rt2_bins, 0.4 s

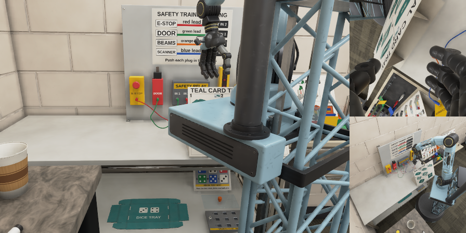R 458 -228 324, -27 -2 -96, 96 -10 -27, 81, tips 0 -60 176, 30 45 178, 0 45 178, -30 46 178. Camera -358 591 474, 77 -56 -30, -58 -81 1

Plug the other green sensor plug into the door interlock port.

0 95 101 122 139 162 55 161 128 137 128 128 122 128 128 123 128 128 122 128
